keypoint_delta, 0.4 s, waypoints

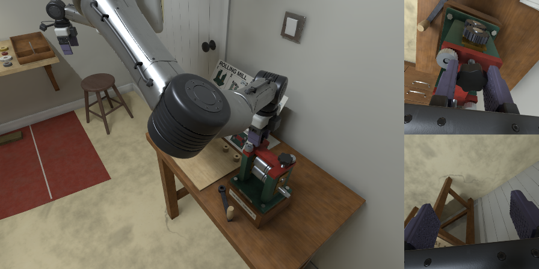R -644 478 1161, 0 100 0, -11 0 99, 94. L 173 495 536, 0 100 1, 71 -1 71, 36. Base. Camera 767, 0 67 74, 100 0 0

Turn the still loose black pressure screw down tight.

R500500500 L500500499479500459517500541 B500500500
